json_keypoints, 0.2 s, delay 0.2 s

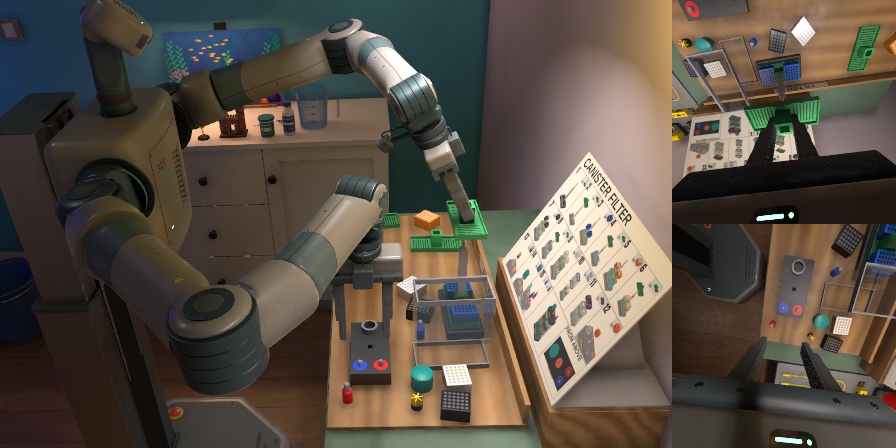R 505 -280 990, 0 0 -100, 100 1 0, 63. L 711 -39 1083, 41 1 -91, -1 100 0, 28. Base. Camera 513 -1119 1720, -5 85 -52, 100 2 -5
{"right": {"points": [505.3, -280.5, 1110.0, 463.2, -280.6, 990.1, 546.4, -279.4, 989.8]}, "left": {"points": [661.9, -39.6, 1192.9, 711.0, -15.2, 1083.5, 711.4, -62.8, 1083.4]}, "base": [0.0, 0.0, 0.000]}

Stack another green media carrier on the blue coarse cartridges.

{"right": {"points": [505.2, -280.1, 1110.1, 463.1, -280.3, 990.3, 546.4, -279.1, 990.0]}, "left": {"points": [661.8, -39.7, 1140.9, 711.1, -16.2, 1031.6, 711.5, -61.9, 1031.5]}, "base": [0.1, 0.0, 0.000]}
